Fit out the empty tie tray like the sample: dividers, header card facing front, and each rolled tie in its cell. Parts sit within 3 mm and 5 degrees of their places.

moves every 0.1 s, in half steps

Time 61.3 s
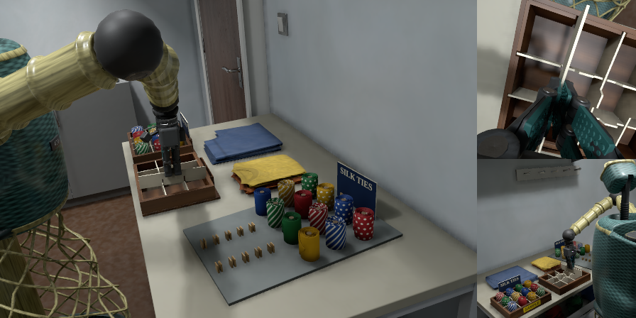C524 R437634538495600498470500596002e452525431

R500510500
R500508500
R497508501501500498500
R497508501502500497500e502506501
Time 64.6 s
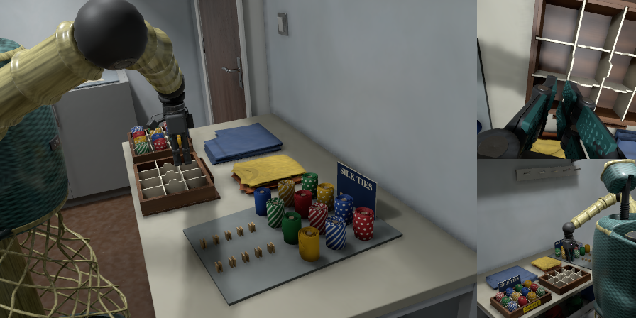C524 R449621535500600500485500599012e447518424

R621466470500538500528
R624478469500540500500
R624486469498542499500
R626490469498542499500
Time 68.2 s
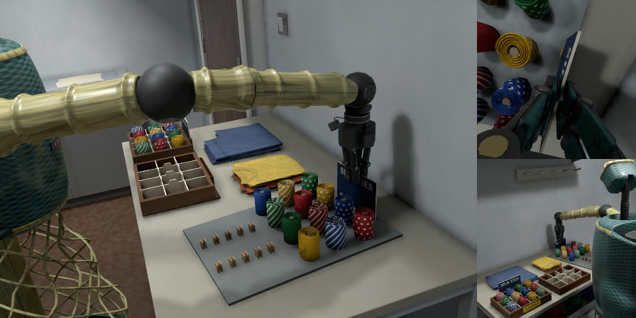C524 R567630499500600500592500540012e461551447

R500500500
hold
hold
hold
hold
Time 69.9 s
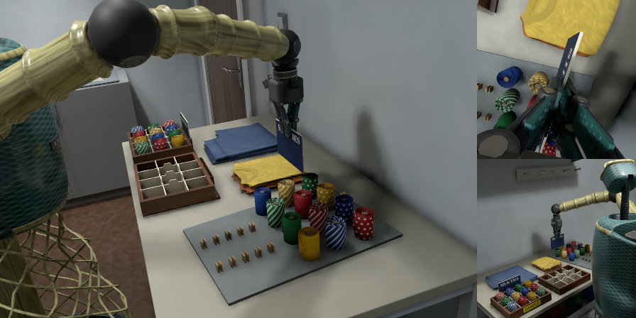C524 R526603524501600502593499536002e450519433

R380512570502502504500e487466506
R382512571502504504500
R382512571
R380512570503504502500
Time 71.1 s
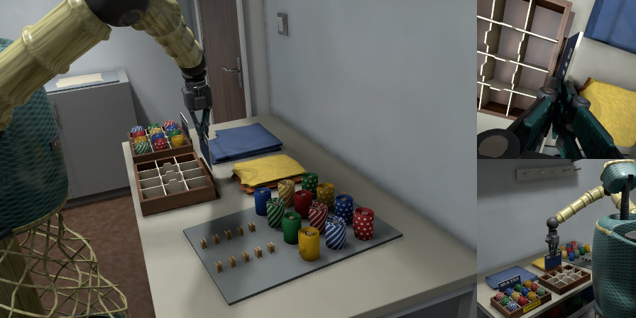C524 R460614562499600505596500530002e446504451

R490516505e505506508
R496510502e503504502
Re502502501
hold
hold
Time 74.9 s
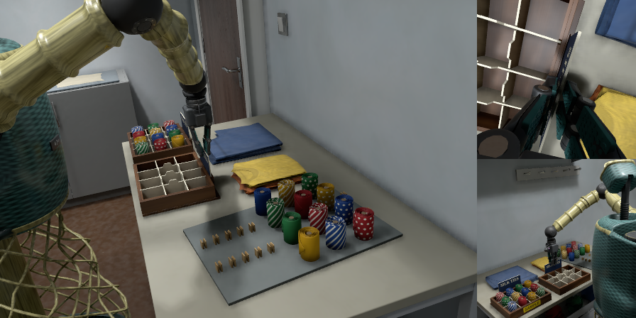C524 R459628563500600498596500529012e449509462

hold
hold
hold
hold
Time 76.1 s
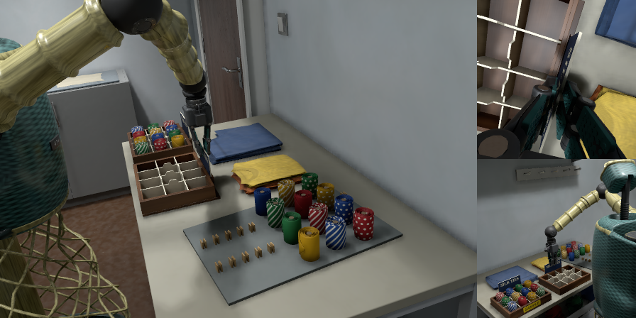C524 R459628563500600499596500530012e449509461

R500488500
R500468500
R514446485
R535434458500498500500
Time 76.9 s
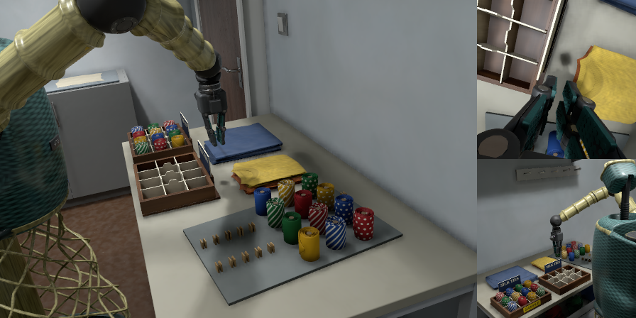C524 R475614544500600499595500532012e446507439

R586508396500494500540
R587508394498494499540
R586508396498496499540
R586510396498496499534
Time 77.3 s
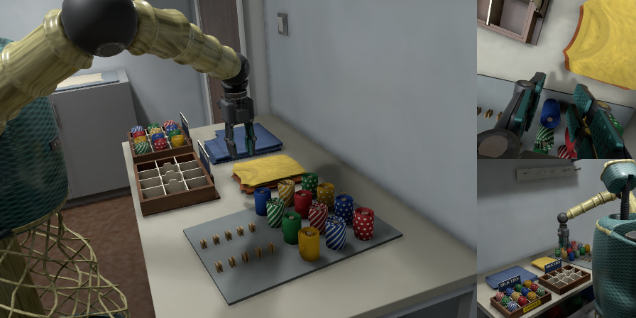C524 R491615524500600499593500536041e444513422

R585510395498494499500
R587508394
R586508396500496500500
R586510396498494499500
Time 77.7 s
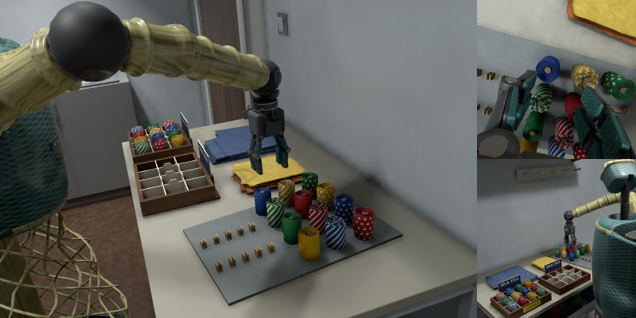C524 R512617499499600500592501539062e442520410

R586510396498494499500
R586510396498496499500
R585512397499496497500
R583516401499494497500
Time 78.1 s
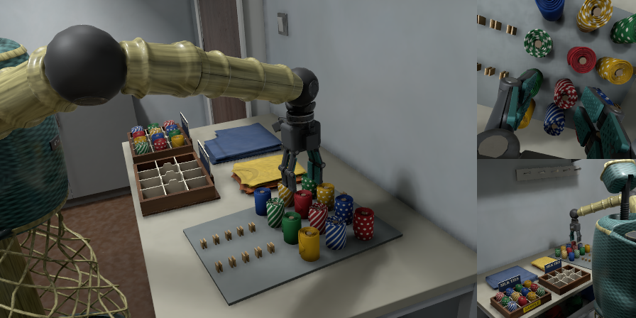C524 R529619479499600499591501542062e442528404

R572518412
R559522430498498499500
R540522454498498499500
R524522475
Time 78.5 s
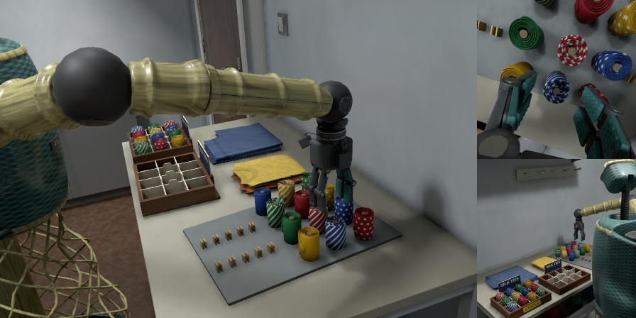C524 R544624460499600500589501545062e444535402

R512516491
R503510499
hold
R499502502
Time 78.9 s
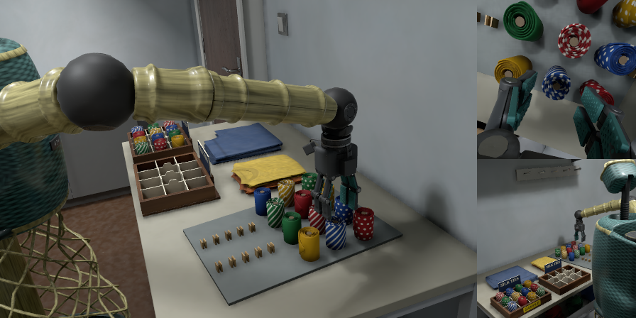C524 R545627458500600499589500545062e444537403

hold
hold
hold
hold
R499498502
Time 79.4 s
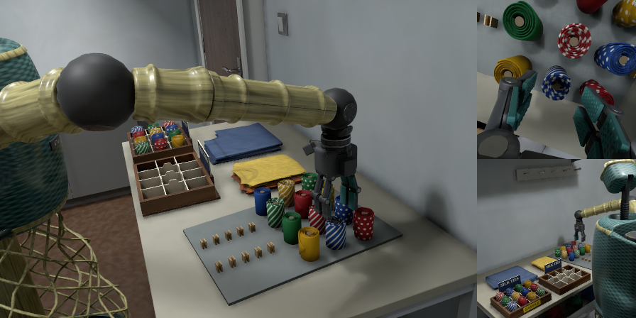C524 R545627459500600499589500545062e444537403

R498498503
hold
hold
hold
R500512500e502500504
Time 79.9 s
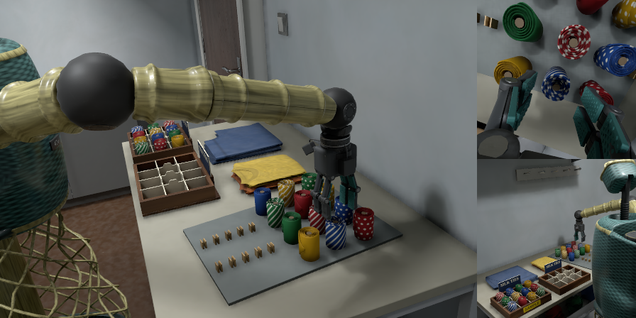C524 R545627459500600499589500545062e444537403

R500526500500498500500
R499534502
R498536499
R498528499
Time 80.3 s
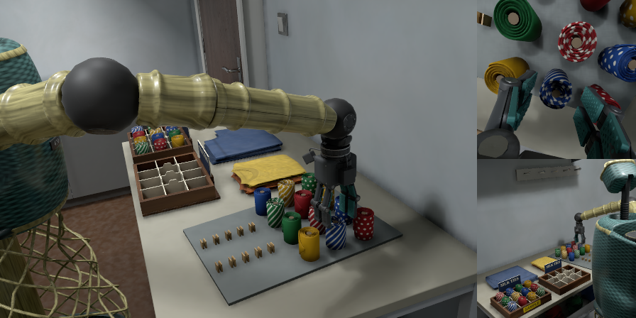C524 R545634459500600499589500546062e445539403

R500518500
R499510502
R499504502500500500482
hold
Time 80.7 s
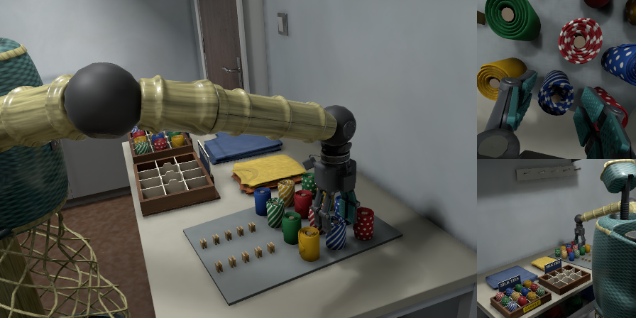C524 R545636459500600499589500546062e446541403

hold
hold
R499496502
R499478502
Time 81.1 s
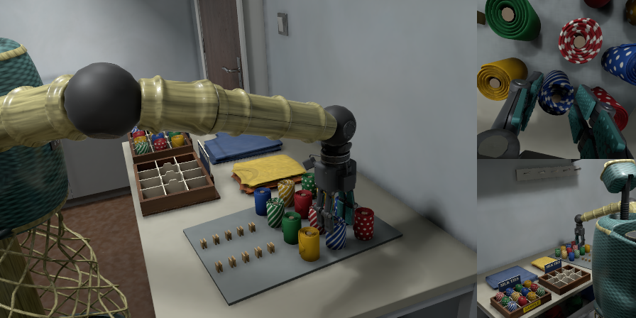C524 R545636459500600499589500546048e446541403

R499454502
R494416506
R485388514
R463380534500502500500
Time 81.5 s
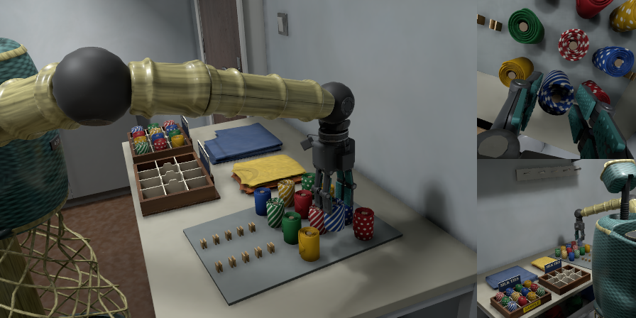C524 R544624459500600499589500546047e443533402

R440396553
R421426569499504502500
R405456580501504503500
R396482587502504501500
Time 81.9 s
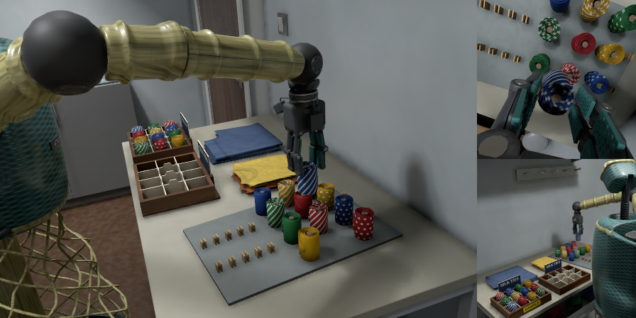C524 R528604473501600499590500544047e437520400

R395496589502504501500e485462505
R395504589501504503500
R394508590501504503500
R394510590
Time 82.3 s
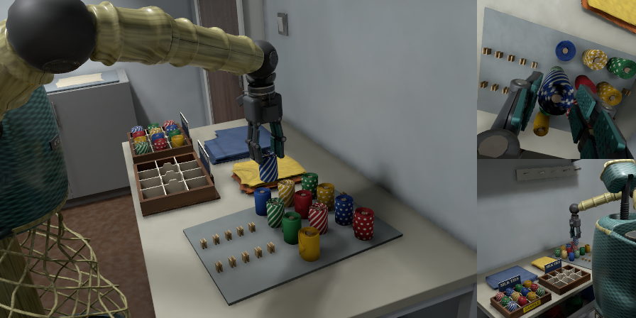C524 R505604492501600499591500541047e434512402

R392508589502504501500
R392508589
R394508590501504503500
R394508590501504503500
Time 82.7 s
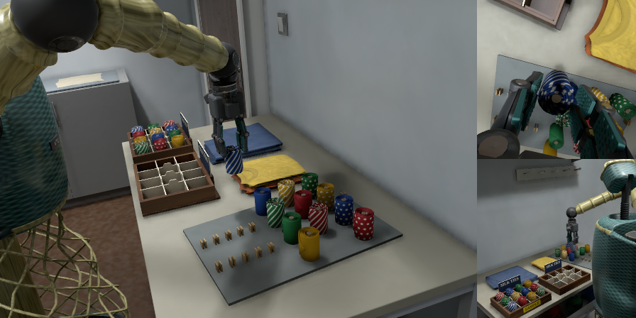C524 R483606510501600499592500539047e435506409

R394508590502504501500
R394508590502504501500
R392508589
R393508592501504503500
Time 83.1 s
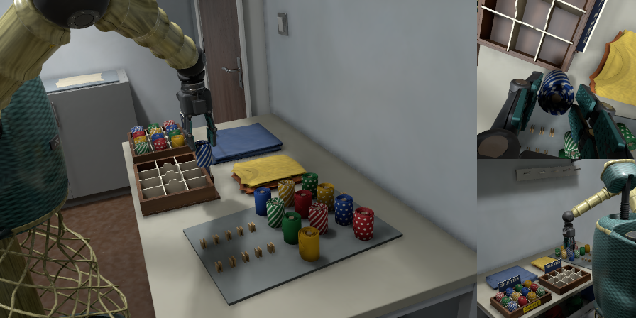C524 R463607527501600499593500536047e437500423

R394508590502504501500
R394508590502504501500e503470595
R392508589502504501500e500470600
R391508591e499474607
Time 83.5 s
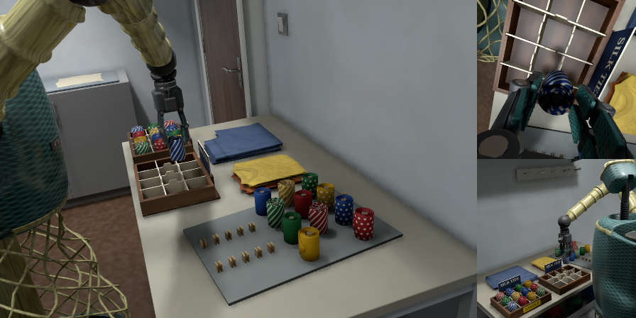C524 R438609547501600499594500533047e438493444

R394510590502504501500e497478610
R395514589e495484614
R401516583501504503500e491488611
R415520570
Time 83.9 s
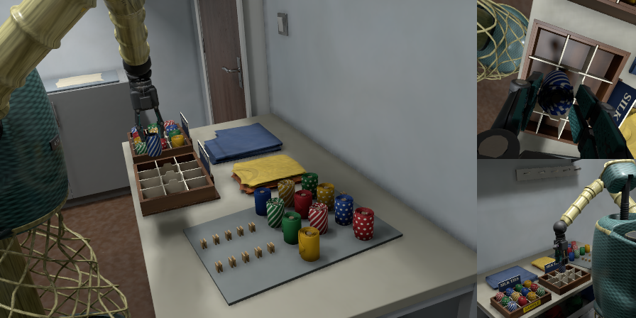C524 R417612565500600499595500531047e436488468

R436522552502502501500
R461522533
R478522517
R490516508
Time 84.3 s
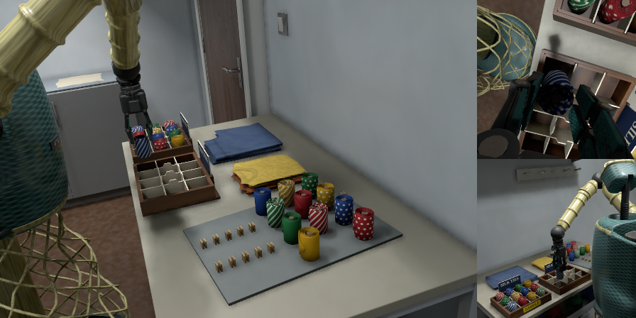C524 R407616573500600499595500530047e435489480

R498508503
hold
hold
hold
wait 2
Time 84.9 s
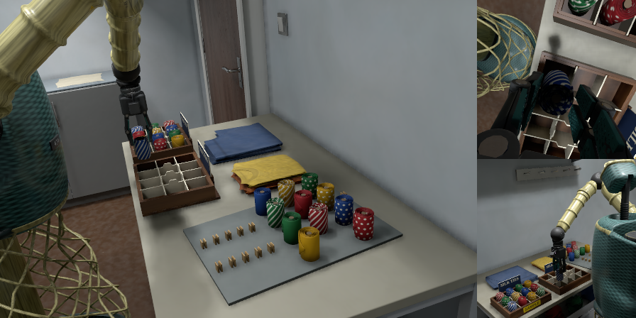C524 R407617574500600499595500530047e435489481

R500502500
hold
hold
hold
R499514497
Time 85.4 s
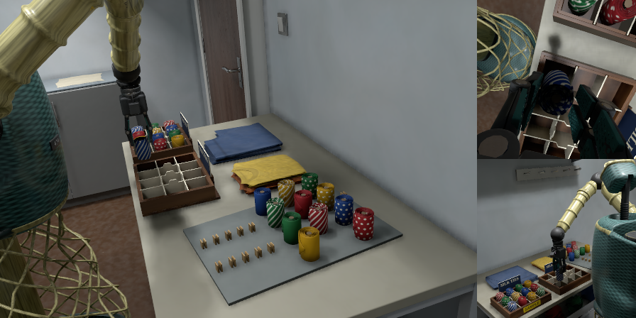C524 R407618574500600499595500530047e435489481

R500532496
R501552498
R500560500
R500558500
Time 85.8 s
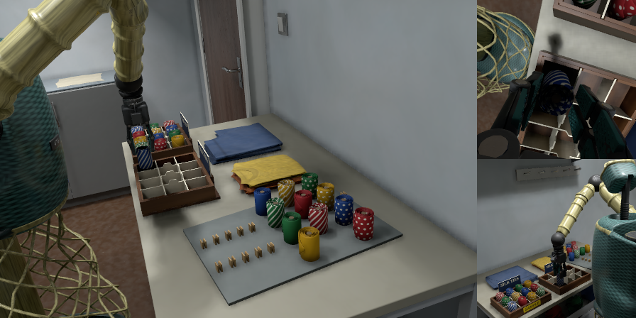C524 R407628573500600499595500530047e437494486

R498550499e505516531
R498536499e503512523
R500524500e501508514
R500512500
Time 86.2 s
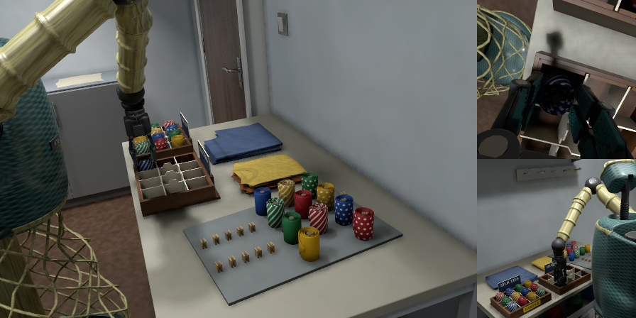C524 R407636573500600499595500530047e438497491

R500506500502500501510
R500504500502500501506
hold
hold
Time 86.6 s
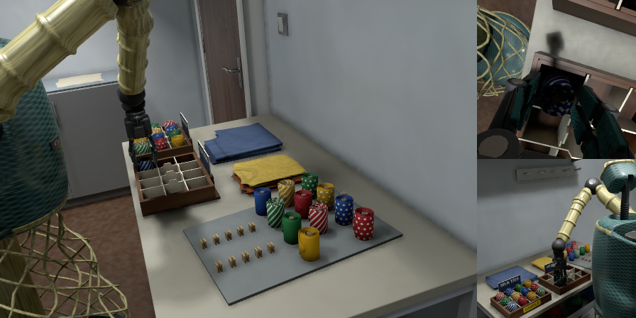C524 R407637573499600500595501530054e439498491

hold
hold
R500478500
R507458497
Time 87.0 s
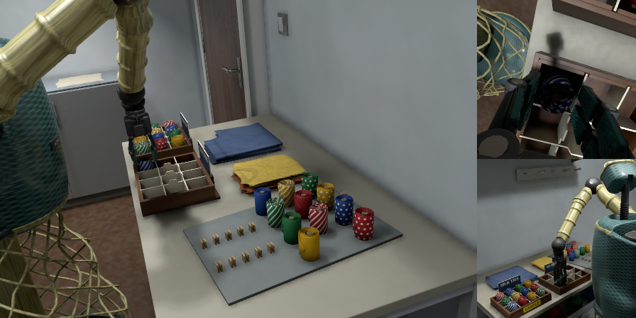C524 R407634573499600500595501530054e439497490

R534438486
R567432470
R596446460500498500500
R612468453
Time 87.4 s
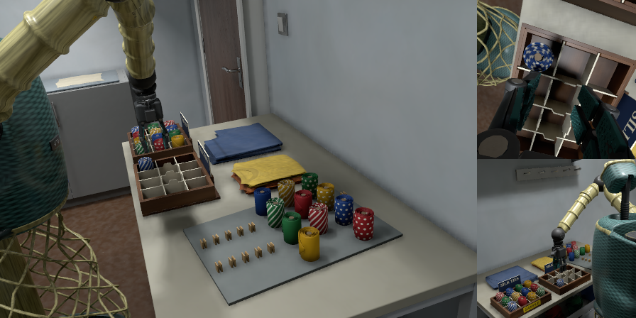C524 R423622566500600500595500531054e440494473

R621488451498498499500e517520417
R624496449498498499508e517522426
R624500449498498499500e516528430
R623502448e515532437
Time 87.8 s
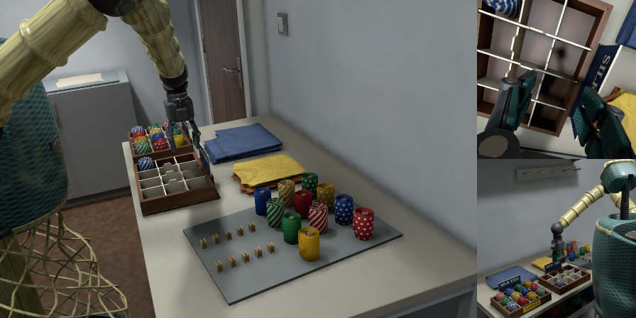C524 R446621557499600500595501532062e444500455

R622502450498498499500e514532443
R623502451e512532449
R622502452499498497500
R622502450499498497500
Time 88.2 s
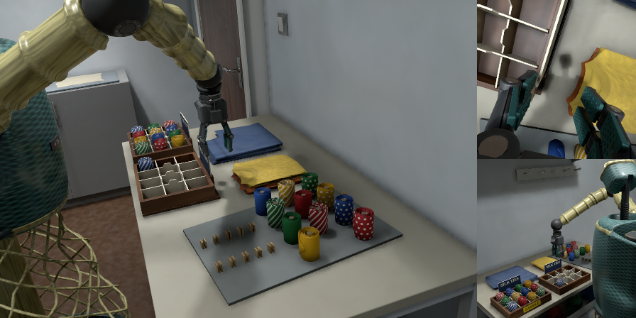C524 R475621545499600500594501534062e447508443

R622502450499496497500
R622502450
R622502452
R622502452498498499500
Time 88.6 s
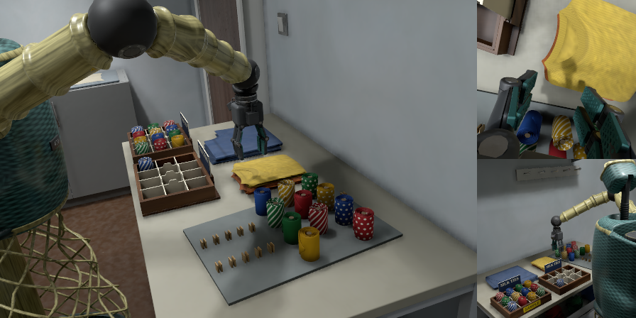C524 R498621535499600500594501535062e450516437

R621502451
R621504451499498497500
R618508455e515536509
R610512457499498497500
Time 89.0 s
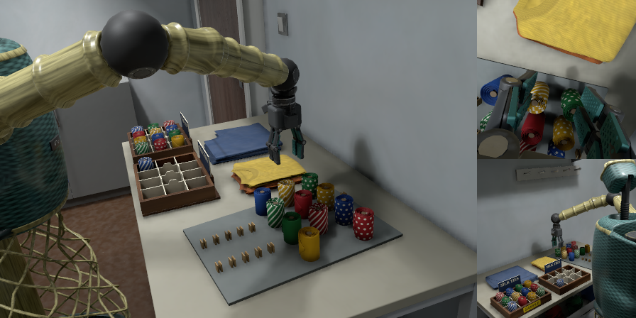C524 R527622523499600500593501536062e453525436

R591514466
R568518476499498497500
R541520487
R522518495
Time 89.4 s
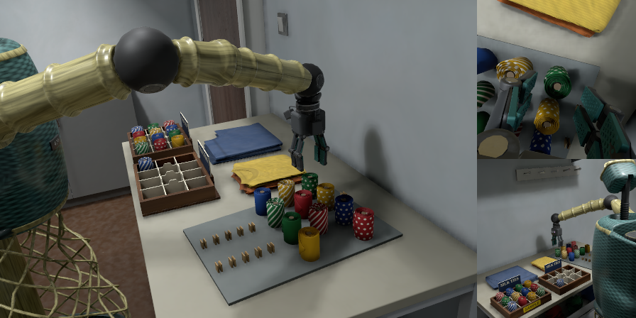C524 R539626518499600500593501538062e456533439

R507514500
hold
R499502502
hold
hold
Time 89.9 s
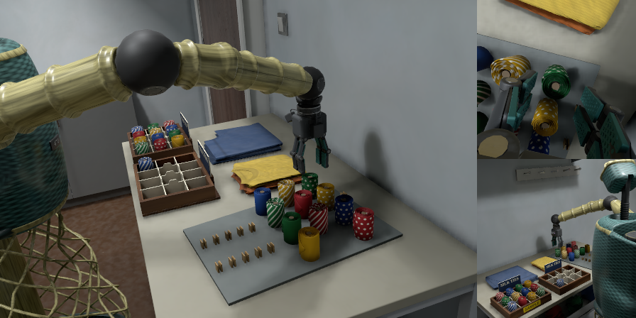C524 R540628518500600500593500538062e457534440

R498512503
R495524504
R495534501
R497534501
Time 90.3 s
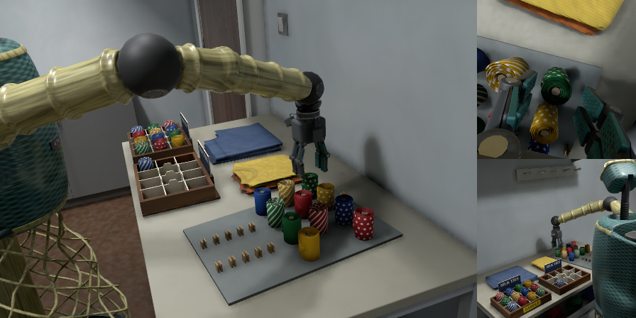C524 R539632519500600500593500538062e457536440

R497528501
R499518502
R499508502
R500504500500498500483
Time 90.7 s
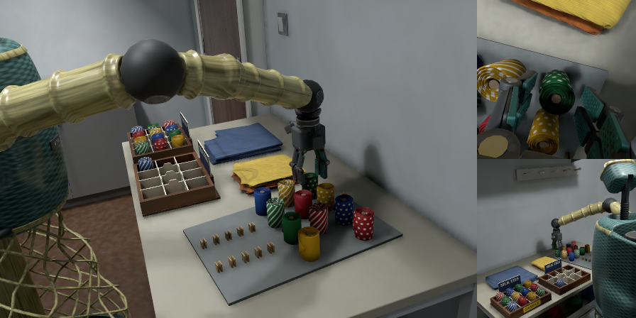C524 R539636519500600500593500538062e458539440

hold
hold
hold
R499496502
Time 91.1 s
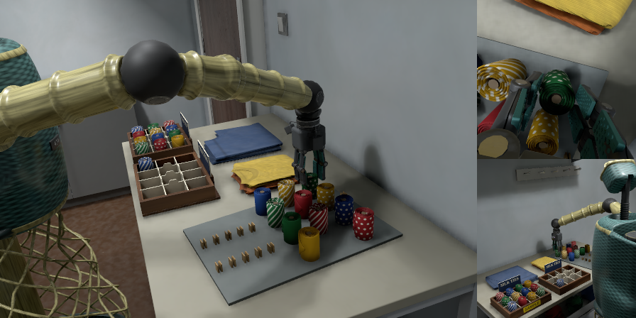C524 R539637519500600500592500538048e458539440

R499480502
R497456501
R491420504500502500500
R479392511
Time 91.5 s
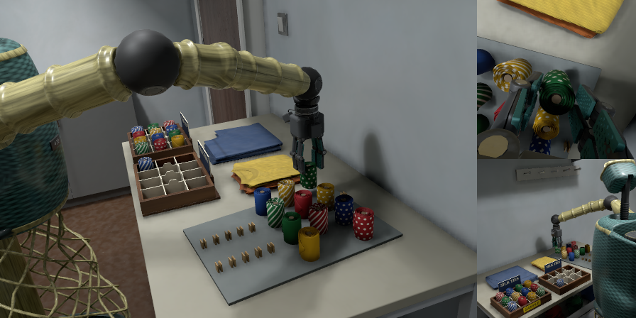C524 R538625519500600500593500538047e456534439

R454390526e475426492
R428408538e472424492
R405434550499502502500
R393458557
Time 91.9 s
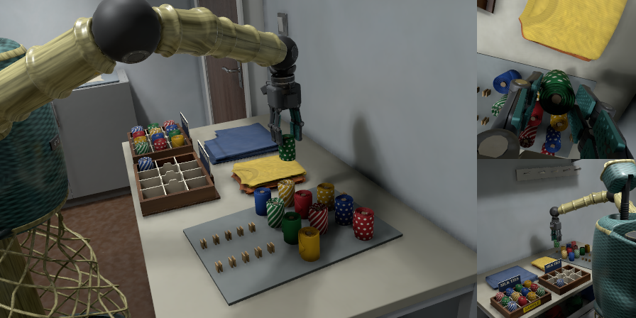C524 R521607528501600499593500537047e451518437

R384480561502502501500
R383494562502504501500
R380500563
R380500563501502503500e486462527
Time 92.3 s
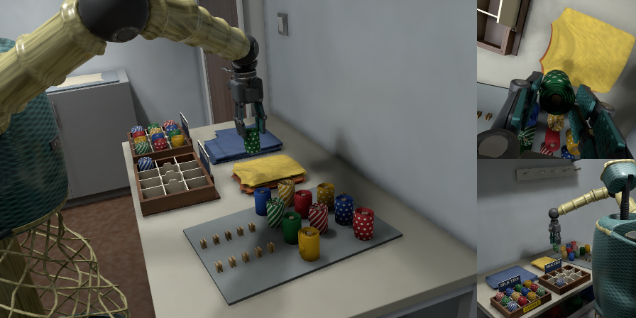C524 R496606541501600500594499535047e447509439

R383502562501502503500
R383500562
R380502563501502503500
R380500563502504501500
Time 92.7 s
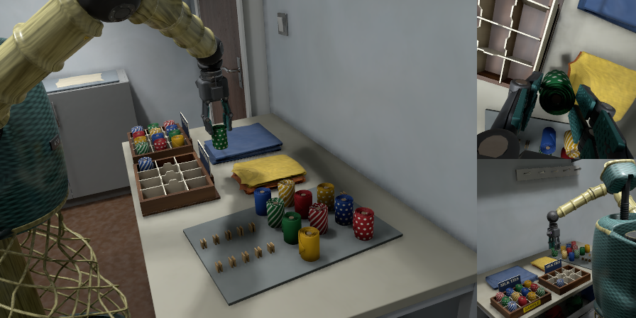C524 R471606554500600500594500534047e444501446

R380502563
R380500563499502502500e482464564
R380504563501502503500e481466570
R382508564501502503500
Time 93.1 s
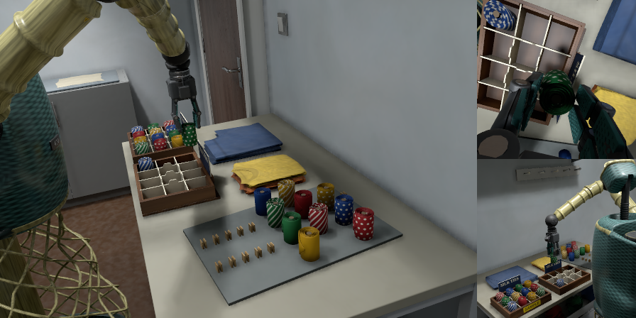C524 R446606567500600499595500532047e440493459

R387516560502502501500
R394522555502502501500
R418532544
R442536530501502503500
